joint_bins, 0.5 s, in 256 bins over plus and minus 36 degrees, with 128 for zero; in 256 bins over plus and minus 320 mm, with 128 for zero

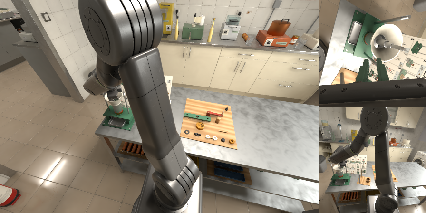R joints -61 27 98 -22 37 -40, 403 394 273, 36 19 -91, 81 42 41, 16. Torso joints 538. Base. Head 13 45. Camera -91 21 762, 69 16 -71, 23 -97 0

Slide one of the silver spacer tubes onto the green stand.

171 112 136 186 180 105 74 128 128 128 128 128 128
